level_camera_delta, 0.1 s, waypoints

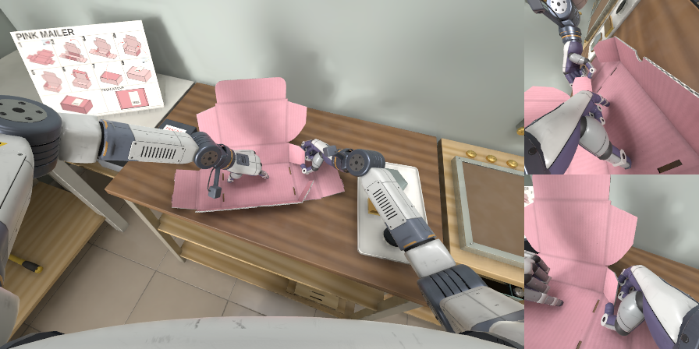R 121 625 495, -60 80 4, -9 -11 99, 12, tips 17 28 106, 17 66 108, 6 44 74, -10 40 66, -21 39 59. L -41 644 448, -2 96 27, -99 1 -12, 72, tips 15 14 122, 15 -104 124, 6 -44 74, -10 -40 66, -22 -39 59. Base. Head 0 55. Camera 657, 0 81 58, 100 0 0

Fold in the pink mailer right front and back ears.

R467499496510507498501t500500500i500499500m501499499r500500499l500500500 L496515497499500500485t507488503i503513503m500500500r500500501l500500500 B500500500 E498500
